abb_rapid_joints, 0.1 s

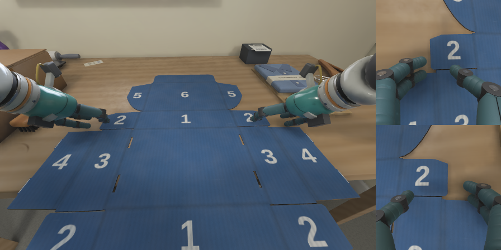R joints 49 64 -66 112 -148 50 -18, 500 -226 782, 56 16 -81, 10 -99 -13, 79, tips 0 -46 146, 12 45 147, -12 54 147. L joints 45 67 -62 116 -149 52 -17, 482 240 791, 57 -15 -81, -6 -99 14, 34, tips 0 26 146, 12 -26 146, -12 -26 147. Torso joints 476. Base. Head 0 42. Camera 192 0 1036, 74 0 -67, 0 -100 0
T_ROB_R: MoveAbsJ [49.4,64.5,-65.6,111.8,-148.2,49.9,-18.4], vmax, fine, tool0;
T_ROB_R: g_MoveTo 78.5;
T_ROB_R: Set_thumb [0.0,-46.4,145.7];
T_ROB_R: Set_index [11.5,44.9,146.9];
T_ROB_R: Set_middle [-11.5,53.5,146.6];
T_ROB_L: MoveAbsJ [45.4,67.3,-61.8,116.4,-149.2,52.2,-16.7], vmax, fine, tool0;
T_ROB_L: g_MoveTo 34.5;
T_ROB_L: Set_thumb [0.0,26.0,145.5];
T_ROB_L: Set_index [11.5,-25.6,146.3];
T_ROB_L: Set_middle [-11.5,-25.6,146.9];
Set_torso [476.4];
Set_base [0.0,0.0,0.0];
Set_head [0.0,42.0];

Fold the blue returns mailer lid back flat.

T_ROB_R: MoveAbsJ [51.3,66.5,-64.0,110.2,-140.0,45.8,-19.5], vmax, fine, tool0;
T_ROB_R: g_MoveTo 85.3;
T_ROB_R: Set_thumb [0.0,-49.0,145.5];
T_ROB_R: Set_index [11.5,47.6,146.7];
T_ROB_R: Set_middle [-11.5,55.5,146.6];
T_ROB_L: MoveAbsJ [46.1,65.8,-59.7,122.7,-148.0,62.0,-5.5], vmax, fine, tool0;
T_ROB_L: g_MoveTo 20.8;
T_ROB_L: Set_thumb [0.0,14.0,141.5];
T_ROB_L: Set_index [11.5,-17.6,144.3];
T_ROB_L: Set_middle [-11.5,-16.6,143.9];
Set_base [0.1,-0.2,0.0];
